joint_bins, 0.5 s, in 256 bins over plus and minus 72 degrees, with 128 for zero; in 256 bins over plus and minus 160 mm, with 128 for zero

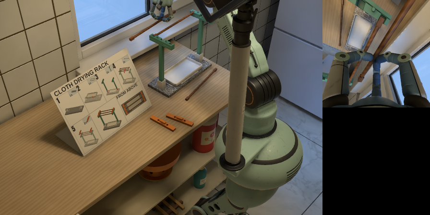R joints 15 36 63 4 72 -18, 613 -149 331, 9 2 -100, 99 3 9, 5, tips 0 -17 132, 6 4 132, -6 4 132. Torso joints 317. Base. Camera -530 1055 1289, 51 -54 -67, -73 -69 0

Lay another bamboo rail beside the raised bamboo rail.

128 128 128 128 127 128 0 128 128 128 128 128 128 128 128 128 128 103 72 128
